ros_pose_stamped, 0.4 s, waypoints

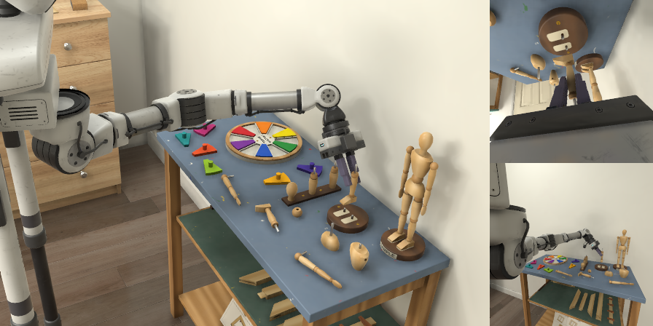R 937 5 124, 18 -62 -76, 96 27 0, 16. Base. Camera 360 -1217 993, 20 82 -53, 98 -21 4
pose: {position: {x: 0.9366, y: 0.0052, z: 0.1238}, orientation: {x: 0.565, y: 0.749, z: -0.210, w: 0.275}}
gripper: {position: 0.0160}
base: {forward: 0.0000, left: 0.0000, turn_left: 0.000}

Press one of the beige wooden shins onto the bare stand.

pose: {position: {x: 0.9396, y: -0.0089, z: 0.1003}, orientation: {x: 0.566, y: 0.749, z: -0.209, w: 0.275}}
gripper: {position: 0.0003}
